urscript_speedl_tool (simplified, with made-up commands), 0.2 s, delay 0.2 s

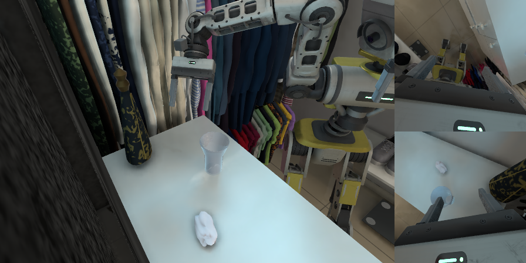R -28 354 538, -15 78 -60, -97 0 25, 83. L 463 288 449, 0 100 0, -98 0 19, 110. Camera 559, -1 64 77, 100 2 0

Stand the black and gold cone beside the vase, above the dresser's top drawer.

right: speedl(in_tool([0.072, 0.179, -0.075, -0.40, 0.35, 0.39]), a=5)
right: rq_move(63)
left: speedl(in_tool([0.000, 0.000, 0.000, 0.00, 0.00, 0.00]), a=5)
left: rq_move(0)
